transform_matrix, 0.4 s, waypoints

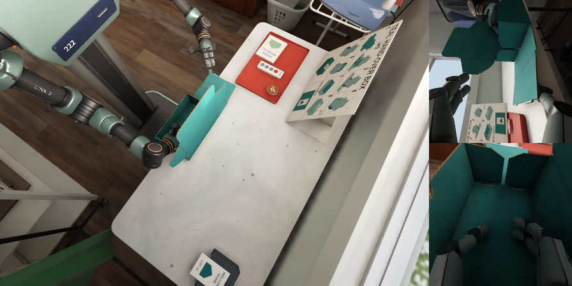R 423 -23 22, -3 72 -70, 98 16 12, 41, tips 0 -30 145, 12 29 147, -12 27 146. L 359 251 75, 70 -71 -7, -4 5 -100, 106, tips 0 62 145, 12 -61 147, -12 -61 147. Base. Camera 709 -184 853, -19 21 -96, 83 56 -4
right matrix: -0.200 0.979 -0.029 0.423 0.679 0.160 0.716 -0.023 0.706 0.124 -0.697 0.022; gripper: 0.041; thumb: 0.000 -0.030 0.145; index: 0.012 0.029 0.147; middle: -0.012 0.027 0.146
left matrix: -0.715 -0.045 0.698 0.359 -0.700 0.051 -0.713 0.251 -0.003 -0.998 -0.068 0.075; gripper: 0.106; thumb: 0.000 0.062 0.145; index: 0.012 -0.061 0.147; middle: -0.012 -0.061 0.147
base: 0.000 0.000 0.000

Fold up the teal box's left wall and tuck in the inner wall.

right matrix: -0.190 0.981 -0.041 0.421 0.680 0.162 0.715 -0.023 0.708 0.108 -0.698 0.017; gripper: 0.044; thumb: 0.000 -0.030 0.146; middle: -0.012 0.032 0.148
left matrix: -0.792 -0.013 0.611 0.389 -0.611 0.020 -0.791 0.203 -0.002 -1.000 -0.024 0.109; gripper: 0.105; index: 0.012 -0.060 0.146
base: 0.000 0.000 0.001
